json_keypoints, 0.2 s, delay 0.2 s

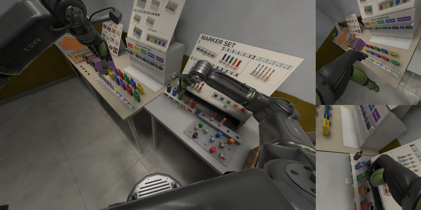R 534 -257 107, 2 -1 -100, 100 -8 2, 1, tips 16 34 124, 16 55 126, 7 46 63, -10 43 56, -22 42 51. L 555 98 300, 0 0 -100, -100 0 0, 96, tips 15 12 123, 21 -106 124, 4 -106 125, -13 -107 122, -28 -104 102. Base. Camera 100 -18 523, 64 -14 -75, -21 -98 0
{"right": {"points": [531.4, -256.4, 226.8, 523.9, -256.6, 106.5, 544.6, -258.3, 107.0], "thumb": [15.7, 34.5, 124.0], "index": [16.1, 55.1, 125.7], "middle": [6.6, 45.5, 62.6], "ring": [-9.9, 43.1, 55.6], "little": [-22.1, 42.2, 50.9]}, "left": {"points": [555.3, 98.1, 420.3, 497.1, 98.3, 300.4, 613.1, 98.3, 300.1], "thumb": [15.1, 12.0, 123.1], "index": [21.1, -105.6, 124.2], "middle": [4.0, -106.2, 125.3], "ring": [-12.6, -106.9, 121.5], "little": [-28.1, -104.4, 102.2]}, "base": [0.0, 0.0, 0.000]}

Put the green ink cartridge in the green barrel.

{"right": {"points": [531.4, -256.9, 222.4, 524.3, -257.1, 102.2, 544.3, -258.8, 102.7], "thumb": [17.9, 47.6, 120.0], "index": [18.1, 42.2, 120.8], "middle": [6.5, 44.6, 63.2], "ring": [-10.0, 43.4, 55.4], "little": [-21.4, 41.4, 50.7]}, "left": {"points": [555.1, 98.3, 420.3, 496.9, 98.6, 300.4, 612.9, 98.6, 300.3]}}
